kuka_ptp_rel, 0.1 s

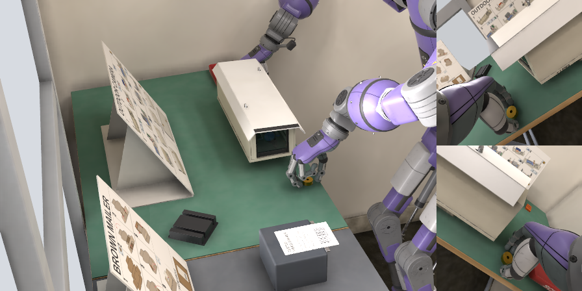R joints 86 85 -96 120 32 -41 66, 418 -342 -25, 0 0 -100, 100 -1 0, 34, tips 15 22 124, 23 72 126, 6 71 126, -10 40 66. L joints 109 51 -124 129 23 -66 102, 422 156 -25, 0 0 -100, -100 1 0, 35, tips 15 -22 124, 24 -72 126, 6 -71 126, -10 -40 66. Torso joints 463. Base. Camera 908 1471 959, -17 -83 -53, -97 24 -6

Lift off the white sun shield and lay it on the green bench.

R: PTP_REL {A1 1.06, A2 1.14, A3 0.95, A4 1.41, A5 2.45, A6 -1.16, A7 -1.94}
R: GRIP(34.4)
L: PTP_REL {A1 1.65, A2 0.74, A3 0.59, A4 1.30, A5 1.97, A6 -0.58, A7 -1.12}
L: GRIP(40.9)
L: SET_thumb({thumb_x -0.2, thumb_y 5.0, thumb_z 0.0})
L: SET_index({index_x 0.0, index_y -4.9, index_z 0.0})
L: SET_middle({middle_x 0.0, middle_y -4.9, middle_z 0.0})
